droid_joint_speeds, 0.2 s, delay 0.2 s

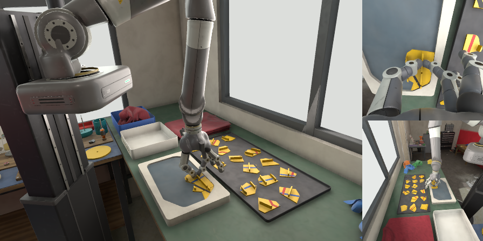R joints -26 63 4 126 21 -11 -23, 354 170 49, 0 0 -100, 82 57 0, 0, tips 0 -12 175, 30 95 176, 0 8 178, -30 94 176. Torso joints 992. Base. Camera 470 -570 560, -20 91 -36, 98 18 -8

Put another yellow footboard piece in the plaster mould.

[0.00, -0.02, 0.00, 0.01, 0.00, 0.01, 0.00, 1.00, 0.000, -0.032, 0.009, 0.000, 0.000, 0.000, 0.000, 0.049, 0.016, 0.000, 0.000, 0.000, 0.000, 0.000, 0.000, 0.00]
